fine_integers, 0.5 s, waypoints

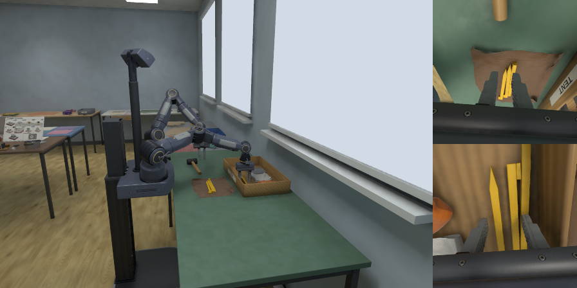R 626 -70 38, 0 -1 -100, -100 4 0, 50. L 382 136 140, 1 -39 -92, 100 1 0, 20. Base. Camera 144 -1588 688, 19 95 -25, 98 -19 0
62557,-6997,3754,21752,-22613,90,4983,38167,13641,14027,19952,20090,-3985,1977,0,0,0

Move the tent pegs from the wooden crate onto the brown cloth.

62579,-6931,3103,21788,-22648,-6,4983,38167,13639,14027,19951,20090,-3984,1977,3,5,1
